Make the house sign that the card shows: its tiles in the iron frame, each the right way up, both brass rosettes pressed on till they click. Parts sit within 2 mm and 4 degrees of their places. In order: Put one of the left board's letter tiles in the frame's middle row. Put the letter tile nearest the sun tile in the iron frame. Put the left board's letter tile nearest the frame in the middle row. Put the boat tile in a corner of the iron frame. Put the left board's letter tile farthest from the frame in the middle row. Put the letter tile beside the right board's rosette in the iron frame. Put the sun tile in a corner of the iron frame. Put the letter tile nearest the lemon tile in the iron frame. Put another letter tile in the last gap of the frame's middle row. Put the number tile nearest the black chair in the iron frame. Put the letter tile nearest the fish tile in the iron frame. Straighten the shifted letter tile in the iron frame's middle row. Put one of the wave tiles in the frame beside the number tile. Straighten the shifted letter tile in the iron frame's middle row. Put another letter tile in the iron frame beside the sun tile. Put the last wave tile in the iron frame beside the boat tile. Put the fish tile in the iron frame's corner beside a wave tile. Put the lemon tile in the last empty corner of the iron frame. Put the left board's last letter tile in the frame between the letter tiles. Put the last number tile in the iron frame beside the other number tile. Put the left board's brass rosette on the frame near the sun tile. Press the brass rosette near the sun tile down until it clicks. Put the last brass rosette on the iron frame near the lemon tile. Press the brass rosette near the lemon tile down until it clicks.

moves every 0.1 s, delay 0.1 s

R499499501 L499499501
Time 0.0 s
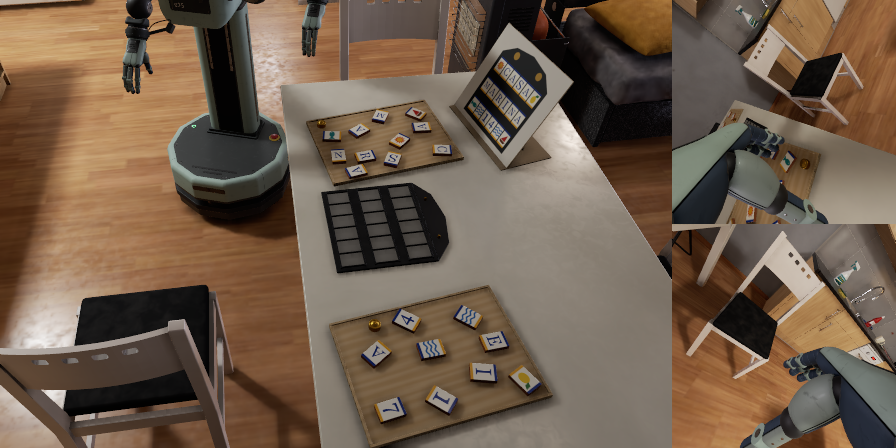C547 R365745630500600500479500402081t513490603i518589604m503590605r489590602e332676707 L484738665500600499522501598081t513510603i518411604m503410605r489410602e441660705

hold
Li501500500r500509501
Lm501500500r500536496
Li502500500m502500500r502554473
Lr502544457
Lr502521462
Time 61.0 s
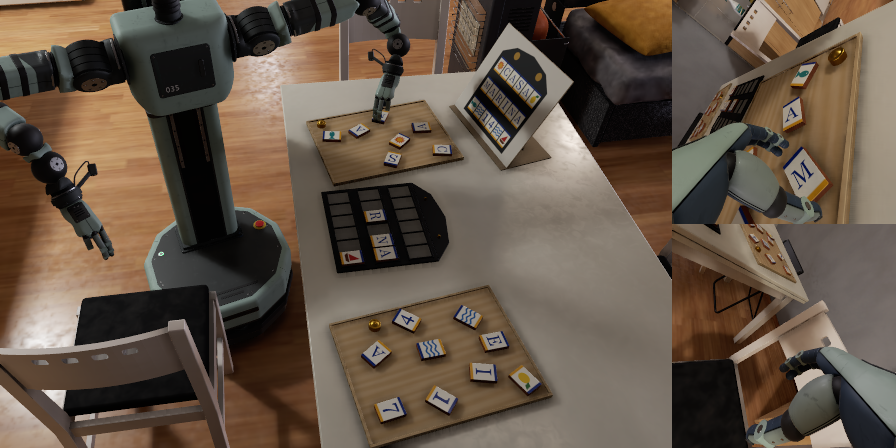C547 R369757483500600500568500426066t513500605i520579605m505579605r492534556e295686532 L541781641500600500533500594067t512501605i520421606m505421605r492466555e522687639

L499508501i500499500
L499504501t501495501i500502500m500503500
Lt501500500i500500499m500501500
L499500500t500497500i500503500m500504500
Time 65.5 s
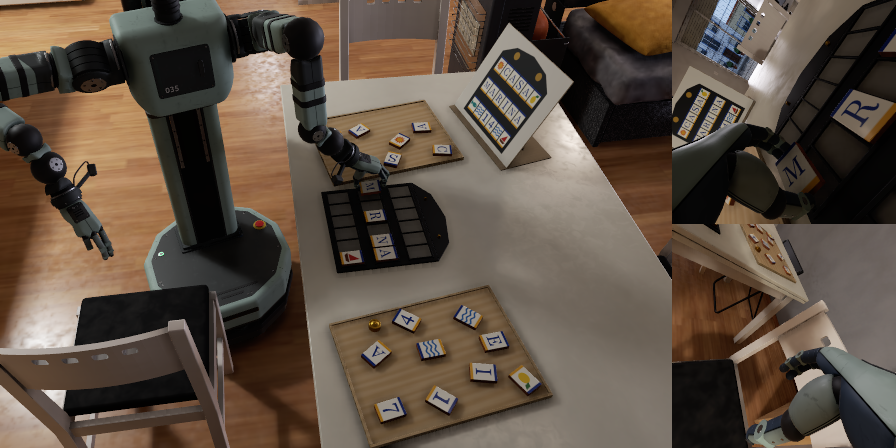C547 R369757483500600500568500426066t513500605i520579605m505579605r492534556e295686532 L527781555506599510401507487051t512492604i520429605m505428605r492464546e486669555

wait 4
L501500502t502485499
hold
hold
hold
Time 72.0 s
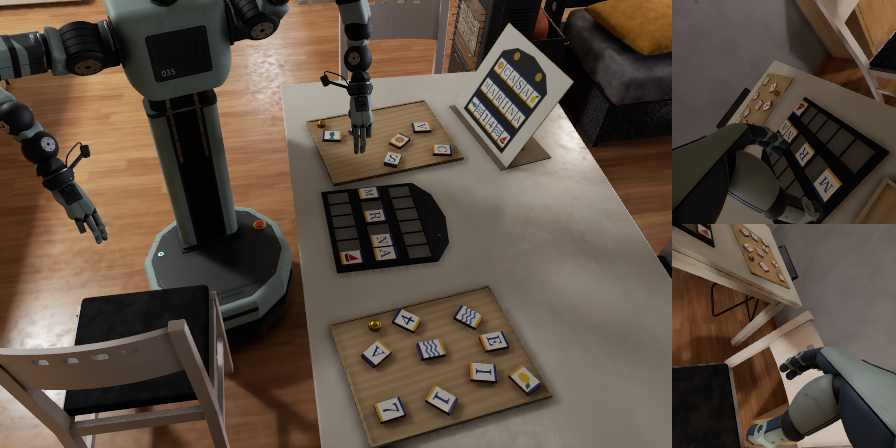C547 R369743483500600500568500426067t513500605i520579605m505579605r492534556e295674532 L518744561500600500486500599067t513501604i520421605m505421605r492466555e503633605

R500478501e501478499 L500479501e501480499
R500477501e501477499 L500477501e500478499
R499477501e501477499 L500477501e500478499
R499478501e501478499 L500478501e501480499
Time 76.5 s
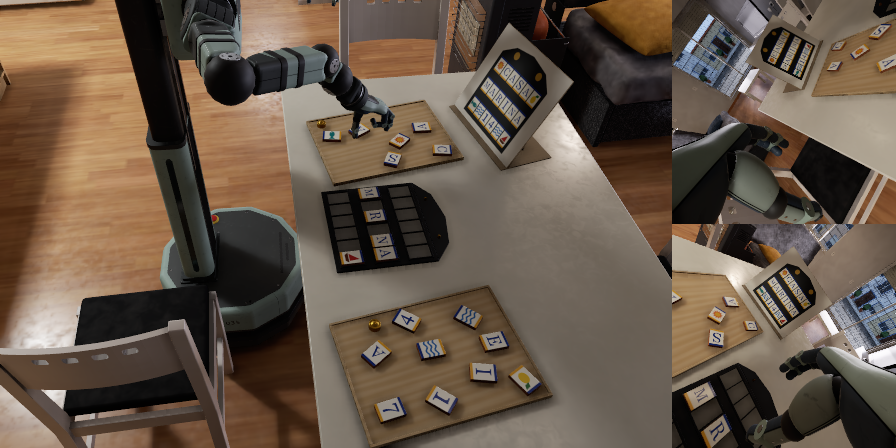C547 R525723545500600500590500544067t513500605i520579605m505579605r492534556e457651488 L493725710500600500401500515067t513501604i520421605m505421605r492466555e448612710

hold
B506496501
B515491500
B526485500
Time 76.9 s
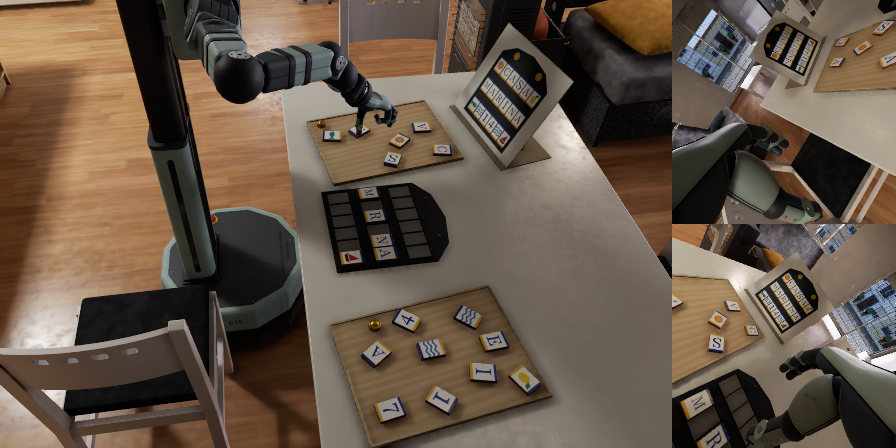C547 R527723547500600500589500545067t513500605i520579605m505579605r492534556e460651489 L491725712500600500401500513067t513501604i520421605m505421605r492466555e447612710

B536480500
B544475500
B548471501
B552469501
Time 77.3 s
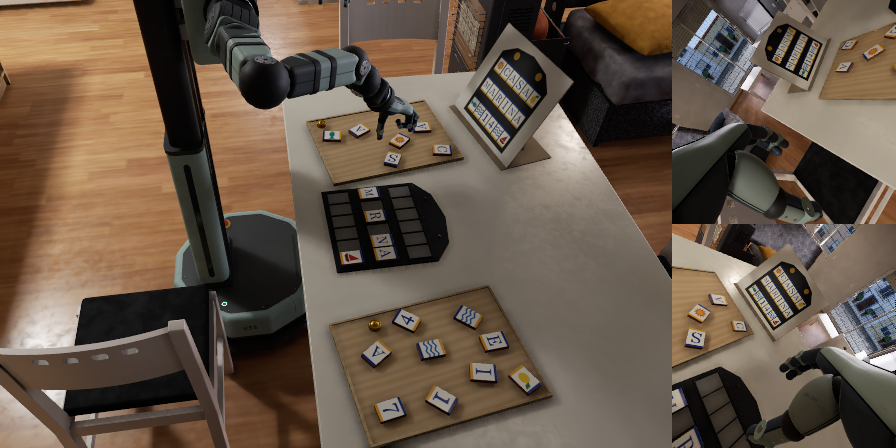C547 R542723541500600500589500546067t513500605i520579605m505579605r492534556e475651483 L506725706500600500401500513067t513501604i520421605m505421605r492466555e462612704

B554468501
B555468500
B553469500
B550471501
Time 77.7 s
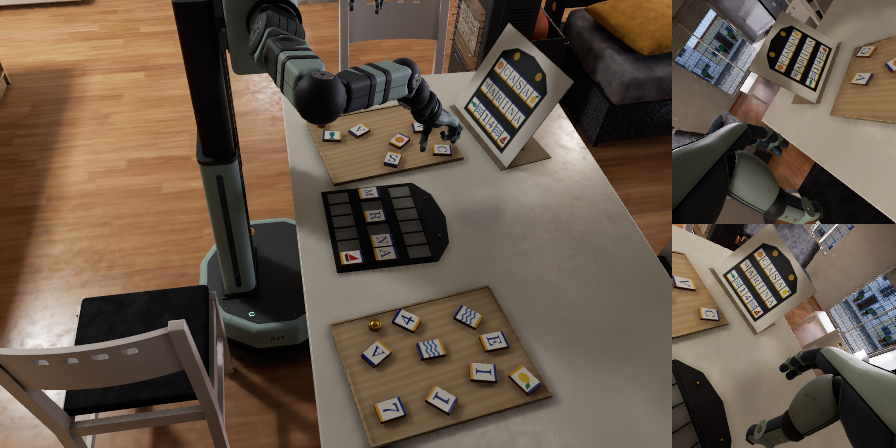C547 R567723531500600500589500546067t513500605i520579605m505579605r492534556e500651473 L530725695500600500401500513067t513501604i520421605m505421605r492466555e486612694

B544474501
B536479500
B528484500
B519489500
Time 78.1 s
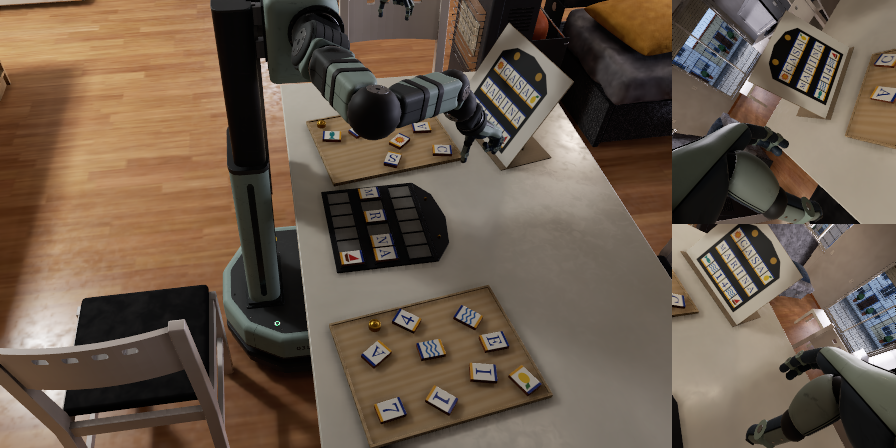C547 R588724522499600500589500546067t513500605i520579605m505579605r492534556e520652464 L551725686500600500401500513067t513501604i520421605m505421605r492466555e505612685

B510494500
hold
hold
hold
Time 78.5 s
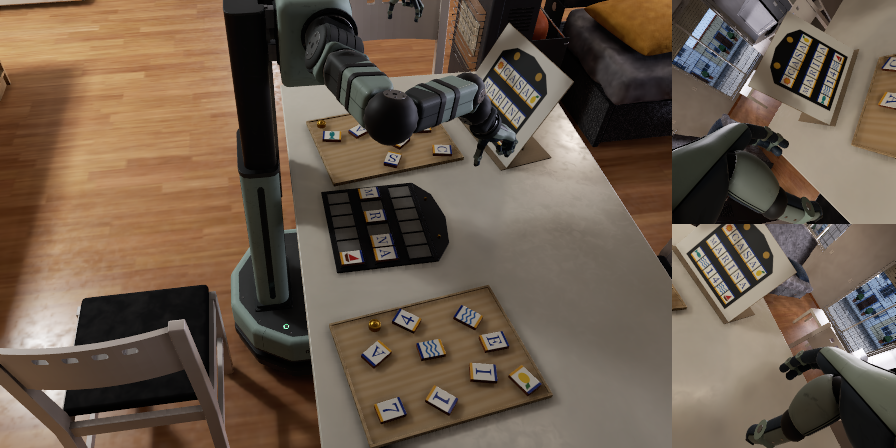C547 R593723520500600500589500546067t513500605i520579605m505579605r492534556e525652462 L556725684500600500401500513067t513501604i520421605m505421605r492466555e511612683

hold
hold
hold
hold
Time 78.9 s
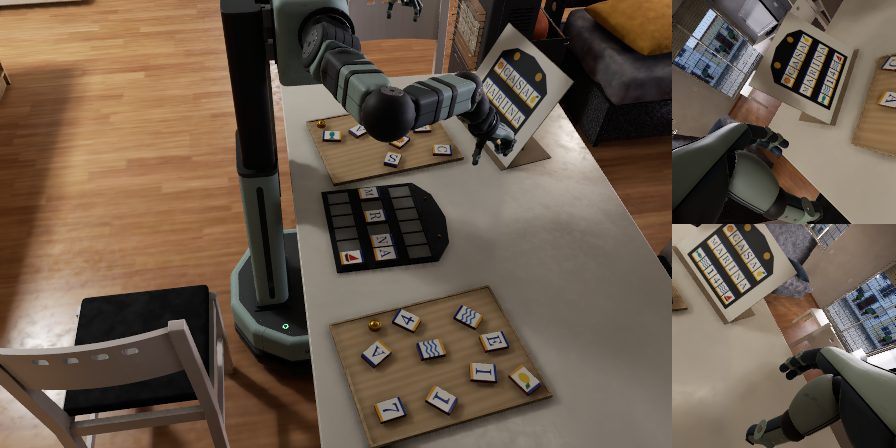C547 R593723520500600500589500546067t513500605i520579605m505579605r492534556e526651462 L556725685500600500401500513067t513501604i520421605m505421605r492466555e511612683

hold
hold
B500495500
B500485500
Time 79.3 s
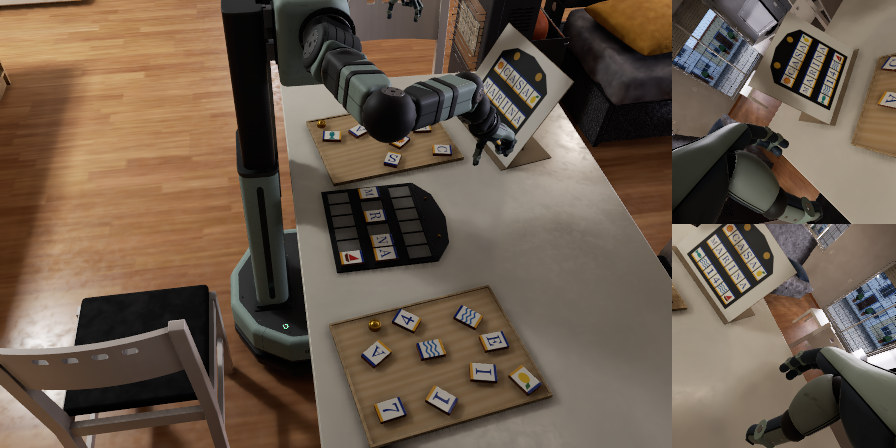C547 R593723520500600500589500546067t513500605i520579605m505579605r492534556e525651462 L556725685500600500401500513067t513501604i520421605m505421605r492466555e511612683

B501472500
B501460500
B501451500
B501445500
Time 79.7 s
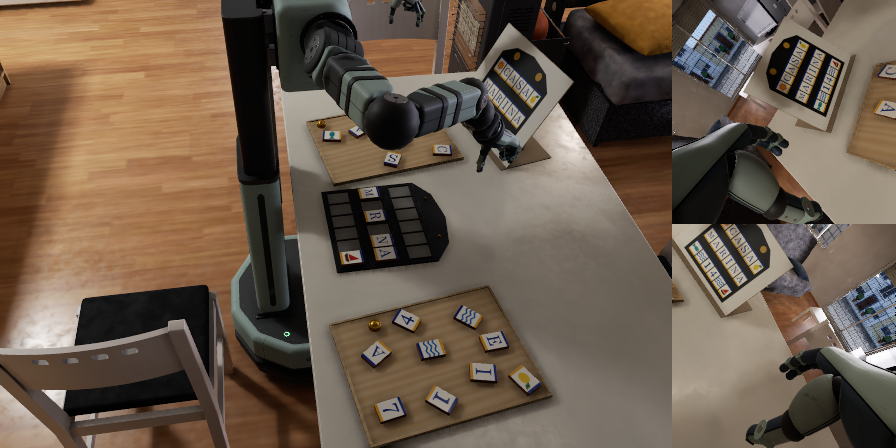C547 R594723511500600499589500546067t513500605i520579605m505579605r492534556e527652451 L557725675500600500401500513067t513501604i520421605m505421605r492466555e513612672

L499499499 B502441500
B502440500
B501444500
B501449500
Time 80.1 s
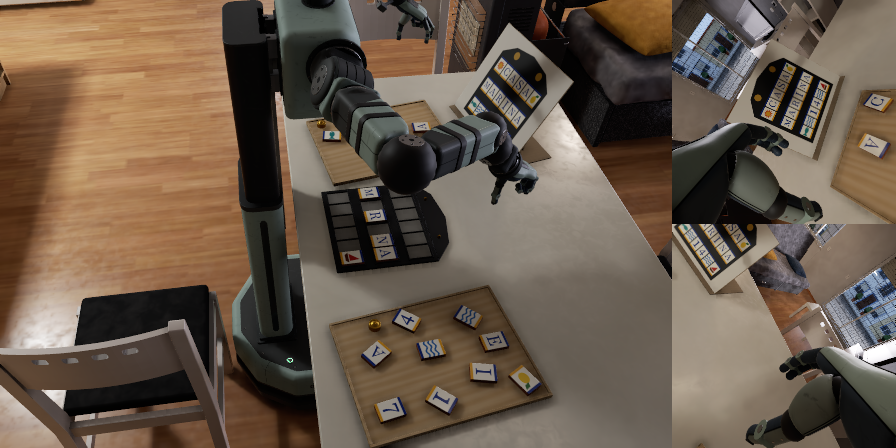C547 R598723486500600500589500546067t513500605i520579605m505579605r492534556e531651428 L562725650500600500401500513067t513501604i520421605m505421605r492466555e517612649

B501458500
B501468500
B500481500
hold
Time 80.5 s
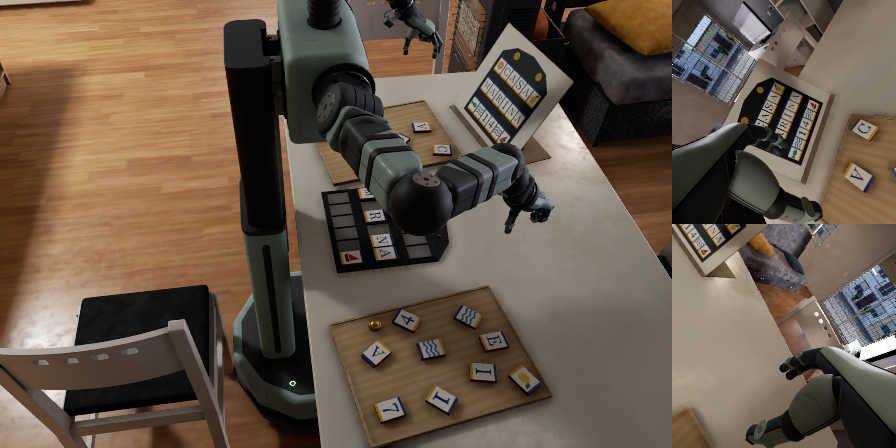C547 R601724467500600501589500546067t513500605i520579605m505579605r492534556e534651410 L565724631500600501401500513067t513501604i520421605m505421605r492466555e519612631

hold
hold
hold
hold
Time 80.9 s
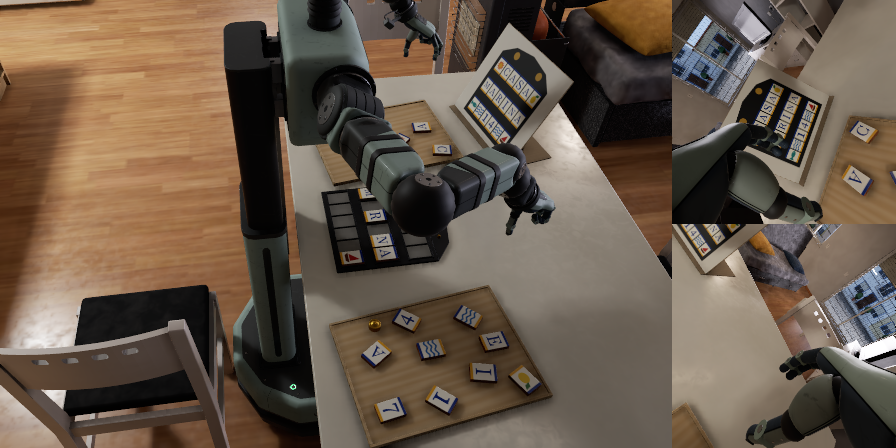C547 R601723467500600500589500546067t513500605i520579605m505579605r492534556e534651408 L564725631500600500401500513067t513501604i520421605m505421605r492466555e520612629

hold
hold
hold
hold
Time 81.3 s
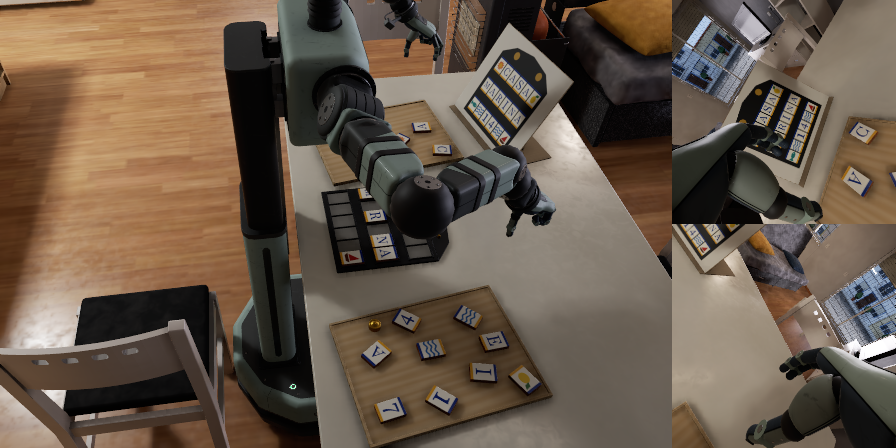C547 R601723466500600500589500546067t513500605i520579605m505579605r492534556e534651408 L565725630500600500401500513067t513501604i520421605m505421605r492466555e520612629

R495502498t500497500i500503500m500503500 L499504501
R489506494500499500500t500495500i500504500m500504500 L499510500
R480512490500498500500 L499519499
R473518486500497500500e464565489 L499528499
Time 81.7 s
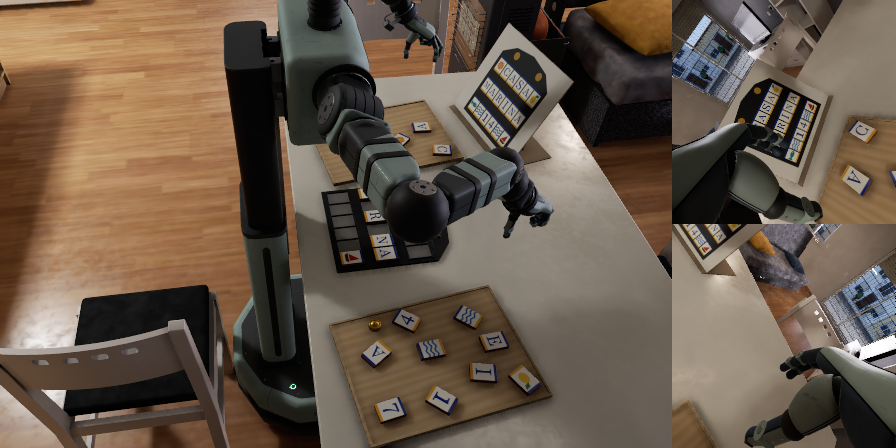C547 R599725465500600500589500546072t512497605i520581605m505582605r492534556e531655406 L565727631500600500401500513067t513501604i520421605m505421605r492466555e521613630

R463525482500496500500e451573497 L499538500
R455531476499496500500e437565505 L499546501
R452532475499495500500e433552514 L499550501
R450534474499494501500e430541520 L498552501
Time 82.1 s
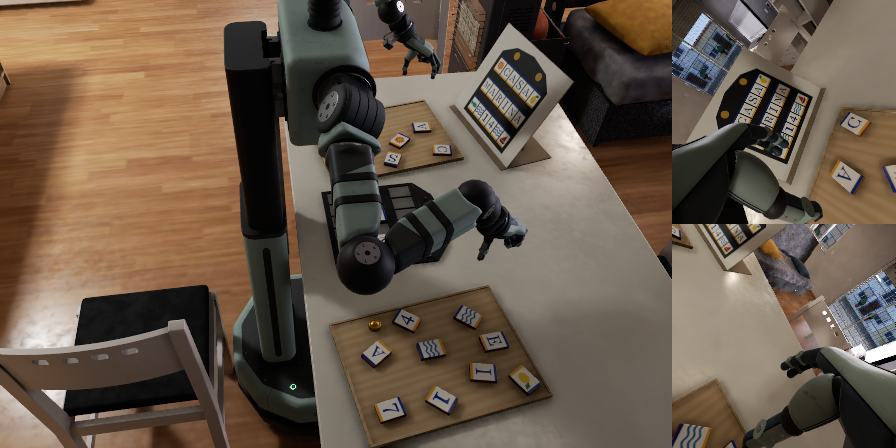C547 R585734458500600500586500551075t513495605i520583605m505583605r492534556e511684405 L565742630500600500401500513067t513501604i520421605m505421605r492466555e525628640

R449534474500494501500 L499547501
R450535474500495500500 L499540501
R449536474500494500500e445488518 L500532500500501500500
R450536474500494500500e457466507 L499523499500500500500
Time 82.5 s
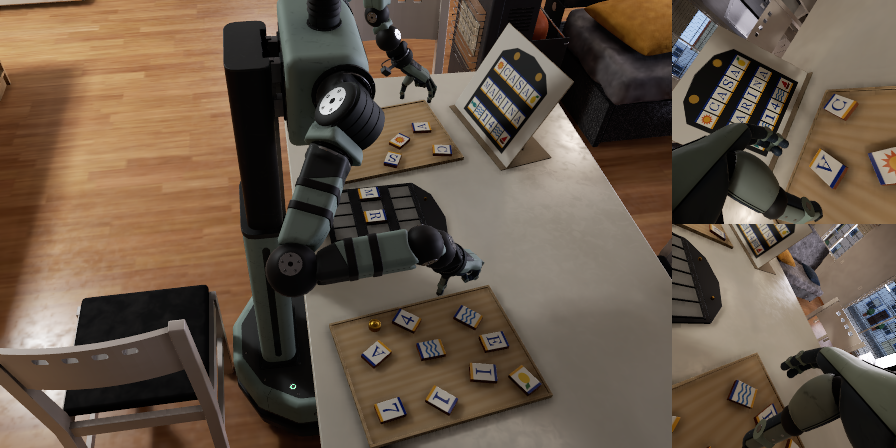C547 R564749448500600501582500558075t513495605i520583605m505583605r492534556e482696416 L564762631500600500401500512067t513501604i520421605m505421605r492466555e528648647

R450535473499494500500e471456500 L496516493500491500500
R450535473499495500500e483457497 L492513486500479500500
R455532476500495500500e495465494 L489511481500471499500
R460529479500496500500e505473491 L487509479500467499500
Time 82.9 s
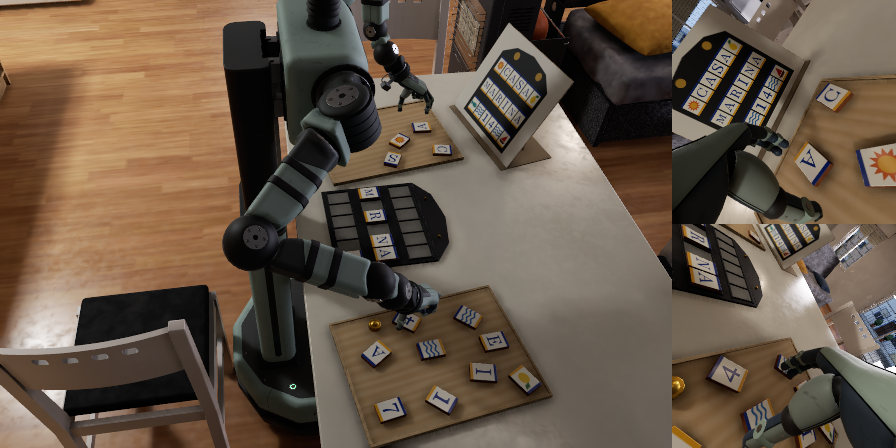C547 R543764437500600500577500564075t513495605i520583605m505583605r492534556e469681417 L563771628499600500400499499067t513501604i520421605m505421605r492466555e528657648

R471521485500497500500e509481491 L487507480501468500500
R480515490500498500500e507489494 L488507481501471501500
R487511494500498500500e507495495 L490507483500475501500
R493506497e506497496 L493505488500482500500
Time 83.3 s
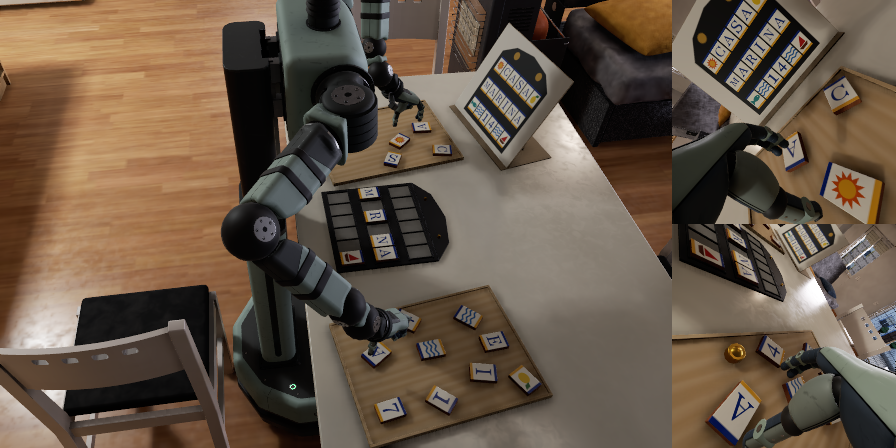C547 R530774430500600500573500568075t513495605i520583605m505583605r492534556e471672414 L557774620500600500411500454067t513501604i520421605m505421605r492466555e531666647

R496502499 L494503493500487500500
R497501500 L495503495500490500500
R497501499 L495503494500491500500
R498501499 L496503494500491501500
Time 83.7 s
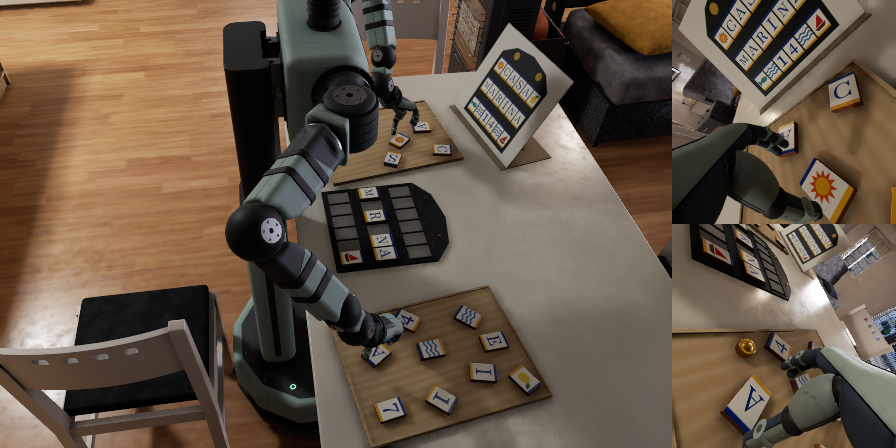C547 R528776429500600500573500569075t513495605i520583605m505583605r492534556e472671413 L555776616500600500423500436067t513501604i520421605m505421605r492466555e527675649

R499501499e504498497 L496503495500492501500
Re503498498 L497503497501493500500e483534495
L499503496501493500500
L498504497500493500500e482539488
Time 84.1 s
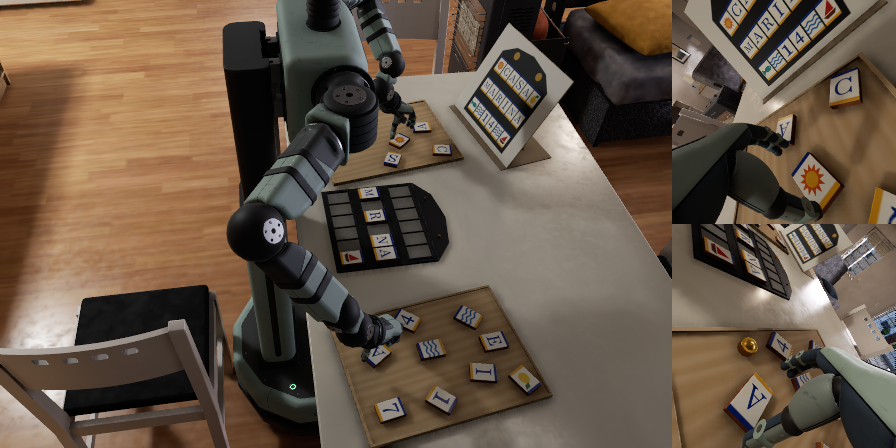C547 R528776429500600500573500569075t513495605i520583605m505583605r492534556e473671413 L554777613500600500431500428067t513501604i520421605m505421605r492466555e520688648

L498503497500494500500e482535489
L498502499501496500500e483527491
Le490516494
L499501500
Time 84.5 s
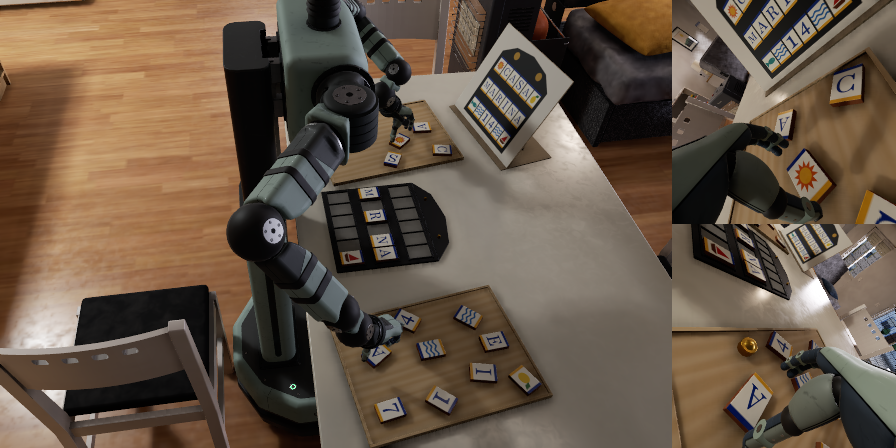C547 R528776429500600500573500569075t513495605i520583605m505583605r492534556e473671413 L553779612500600500437499422067t513501604i520421605m505421605r492466555e512702643

hold
hold
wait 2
L500500500
L501500500
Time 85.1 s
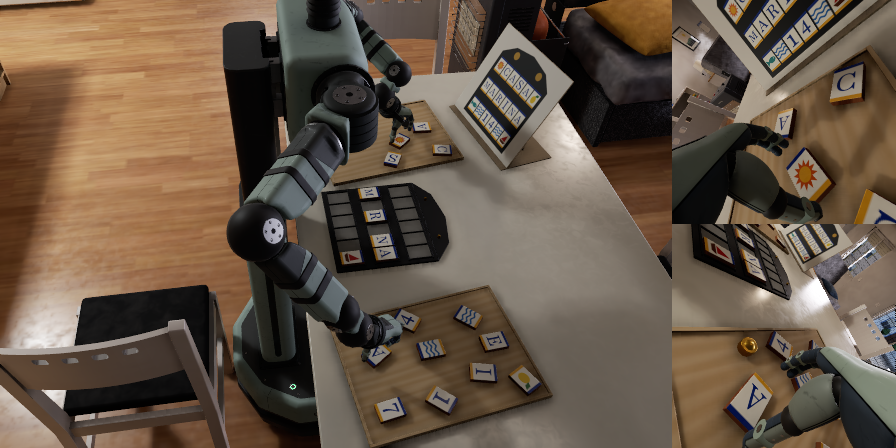C547 R528776429500600500573500569075t513495605i520583605m505583605r492534556e473671413 L553779612500600500438500422067t513501604i520421605m505421605r492466555e511704643

hold
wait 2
R499501501
R499504501
R499505500
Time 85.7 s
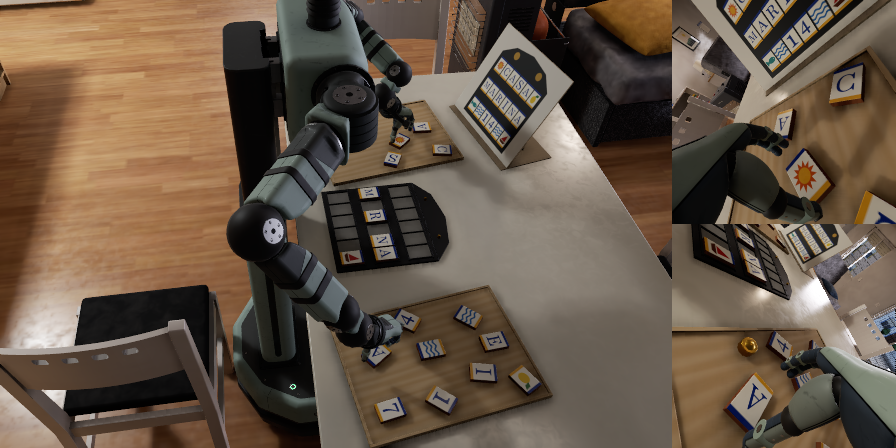C547 R527776429500600500573500569075t513495605i520583605m505583605r492534556e473671413 L553779612500600500438500422067t513501604i520421605m505421605r492466555e512704643

R499505500
R498505500
R498506501
R499505501
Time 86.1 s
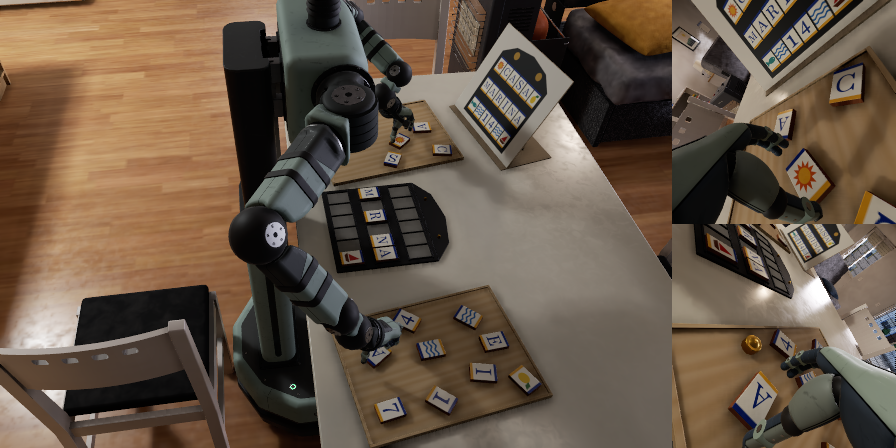C547 R527779429500600500573500569075t513495605i520583605m505583605r492534556e474672413 L553779612500600500438500422067t513501604i520421605m505421605r492466555e512704643

R499505501
R499506500
R499505500
R499505500
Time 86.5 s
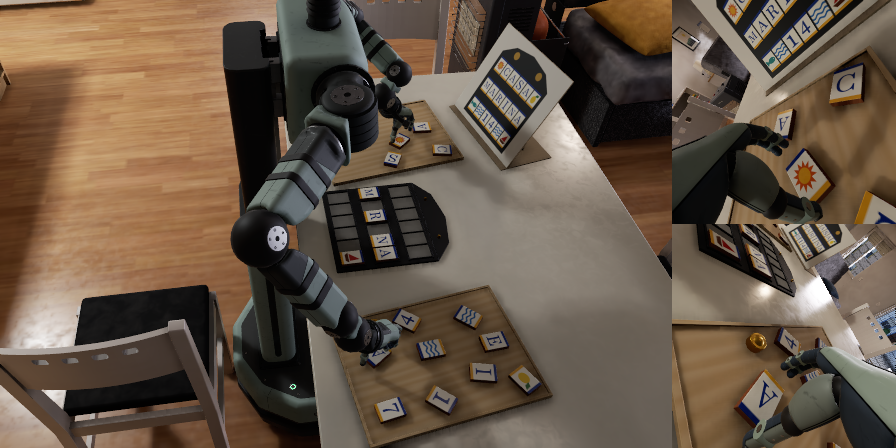C547 R527781429500600500573500569075t513495605i520583605m505583605r492534556e474674412 L553779612500600500438500422067t513501604i520421605m505421605r492466555e512704643

R499504500
R500503500
R500503501
R500503501
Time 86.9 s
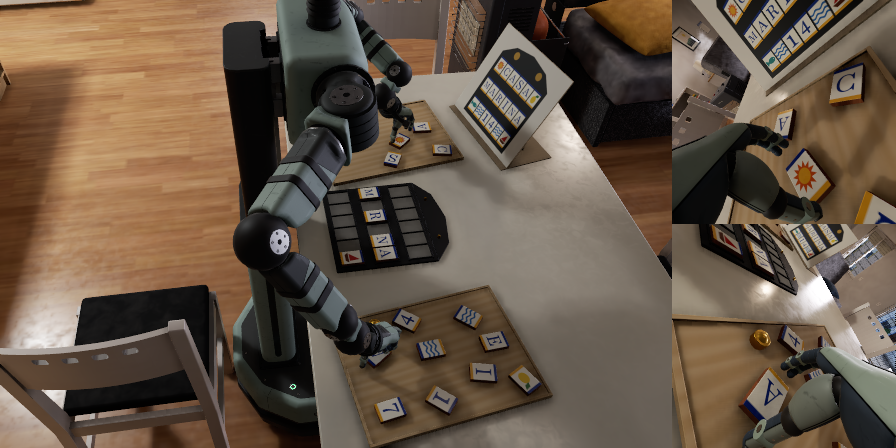C547 R527783429500600500573500569075t513495605i520583605m505583605r492534556e475676412 L553779612500600500438500422067t513501604i520421605m505421605r492466555e512704643

R499503500
R499503500
R499503500
R500503500
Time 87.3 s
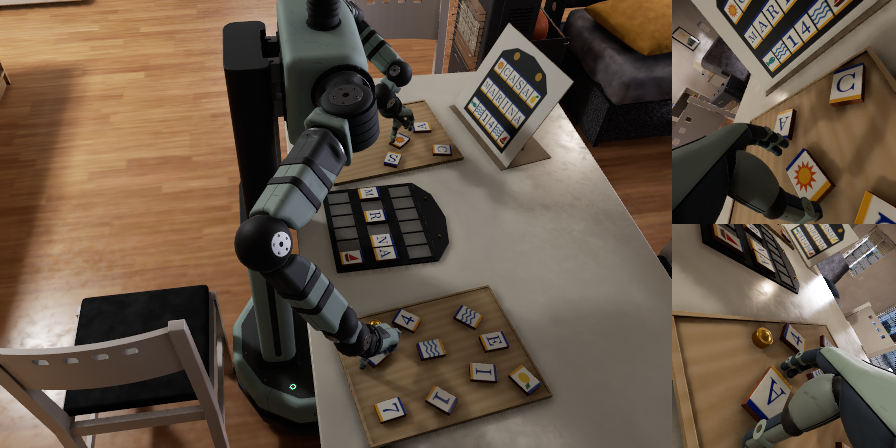C547 R527785429500600500573500569075t513495605i520583605m505583605r492534556e475677412 L553779612500600500438500422067t513501604i520421605m505421605r492466555e512704643

R500503500
R500500500
R499499500
hold
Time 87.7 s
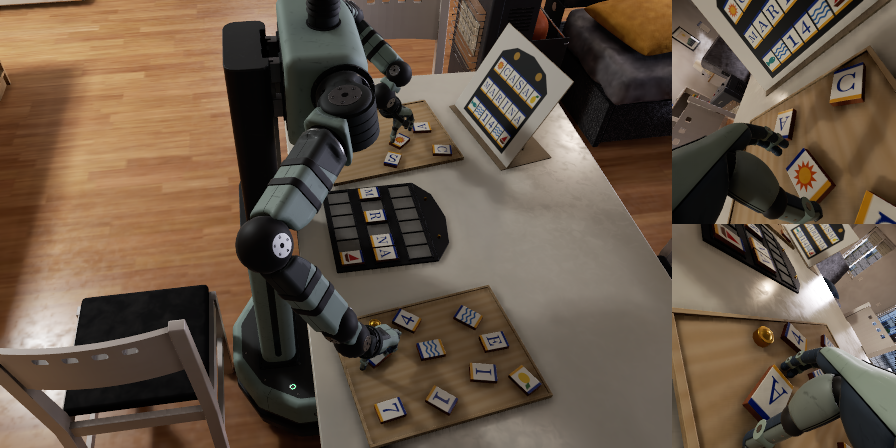C547 R527785429500600500573500569075t513495605i520583605m505583605r492534556e476678412 L553779612500600500438500422067t513501604i520421605m505421605r492466555e512704643

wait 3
Ri500499500
R499499501t500502500i500497500m500497500
R498498501t500501500m500499500
Rt500506501i500496501m500496500r500500498
